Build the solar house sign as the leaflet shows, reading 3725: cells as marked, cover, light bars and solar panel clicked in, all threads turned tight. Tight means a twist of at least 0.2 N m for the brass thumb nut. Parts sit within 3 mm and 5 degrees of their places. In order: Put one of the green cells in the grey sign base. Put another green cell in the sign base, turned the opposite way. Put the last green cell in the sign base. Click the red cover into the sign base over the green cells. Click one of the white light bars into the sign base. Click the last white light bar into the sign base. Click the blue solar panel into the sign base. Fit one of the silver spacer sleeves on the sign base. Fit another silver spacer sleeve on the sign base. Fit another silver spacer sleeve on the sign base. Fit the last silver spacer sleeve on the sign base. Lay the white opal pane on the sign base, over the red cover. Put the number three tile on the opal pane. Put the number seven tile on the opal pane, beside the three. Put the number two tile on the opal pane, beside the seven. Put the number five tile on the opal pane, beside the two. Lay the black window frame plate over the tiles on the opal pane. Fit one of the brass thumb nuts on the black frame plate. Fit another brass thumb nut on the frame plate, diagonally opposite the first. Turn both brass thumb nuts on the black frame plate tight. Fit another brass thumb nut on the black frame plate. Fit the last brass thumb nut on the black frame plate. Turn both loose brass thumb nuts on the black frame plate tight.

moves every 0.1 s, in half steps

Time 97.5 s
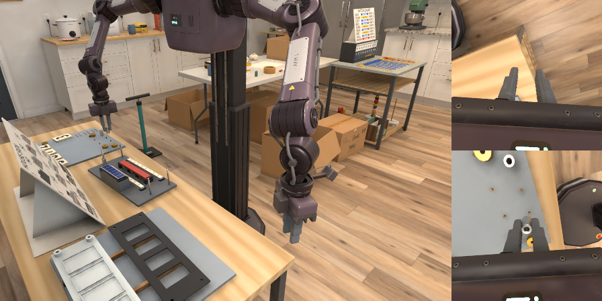C526 R363634575500600500584500555014e367511629 L537626389500600500528500404026e548513450

R553434424500460500500e483500468
R560450409500458500500e475518446
R563466403500458500500e472532425
R568482406500458498500e474538407
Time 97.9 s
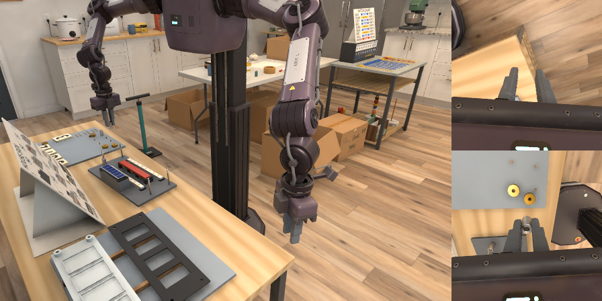C526 R376622556500600500563500578014e363514619 L537626389500600500528500404026e548513450

R564492407500460500500
R557500421500466500500
R546508436500474500500
R530514458500482500500
